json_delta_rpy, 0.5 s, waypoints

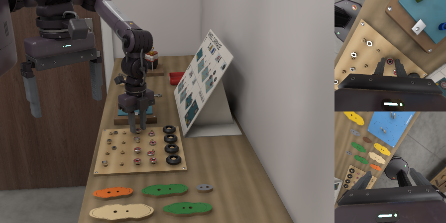R 374 -261 312, 0 0 -100, -74 -68 0, 110. L 430 237 21, 0 0 -100, 76 65 0, 29. Base. Camera 589 -913 571, -5 92 -39, 100 4 -2

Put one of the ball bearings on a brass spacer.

{"right": {"position": {"x": -0.3, "y": 0.2, "z": 0.1}}, "left": {"position": {"x": -0.1, "y": -0.4, "z": -2.1}, "rotation": {"roll": 0.0, "pitch": -0.5, "yaw": 0.5}, "grip": 0.13}, "base": {"forward": -0.2, "left": 0.1, "turn_left": 0.0}}
